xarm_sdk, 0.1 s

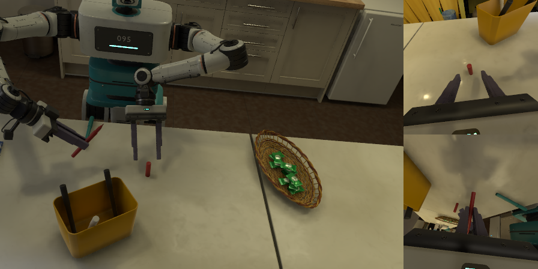R 530 -85 1004, -17 71 -68, -94 -32 -10, 12. L 514 114 951, 70 11 -71, 16 -99 0, 64. Camera 1456 103 1855, -76 14 -64, 6 99 15
right.set_servo_cartesian([530.1, -84.8, 1004.3, -171.8, 46.5, -65.0])
right.set_gripper_position(81)
left.set_servo_cartesian([513.6, 113.8, 950.7, -179.9, -44.8, 8.9])
left.set_gripper_position(422)

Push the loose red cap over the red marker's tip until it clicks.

right.set_servo_cartesian([532.6, -86.6, 1006.5, -172.8, 49.7, -68.6])
right.set_gripper_position(15)
left.set_servo_cartesian([528.6, 115.6, 946.0, -179.9, -44.8, 8.9])
left.set_gripper_position(263)
